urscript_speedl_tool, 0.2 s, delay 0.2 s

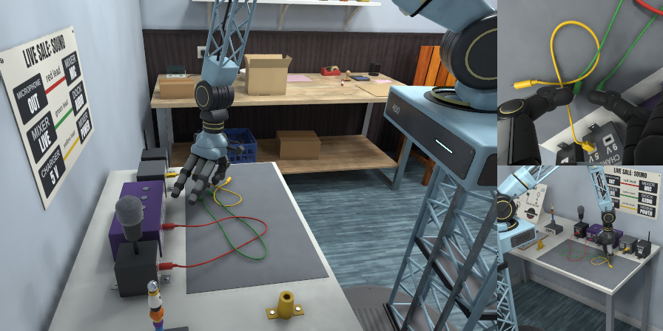R -99 535 856, -5 100 -8, -51 -9 -85, 19, tips 0 -22 158, 30 125 157, 0 20 160, -30 125 157. Base. Camera 572, 1 48 88, 100 -3 0

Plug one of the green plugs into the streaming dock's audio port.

speedl(in_tool([-0.004, -0.003, 0.040, 0.00, 0.04, 0.05]), a=5)
rq_move(224)
set_thumb([0.000, 0.000, 0.000])
set_index([0.000, 0.000, 0.000])
set_middle([0.000, 0.000, 0.000])
set_ring([0.000, 0.000, 0.000])
set_base([0.000, 0.000, 0.00])
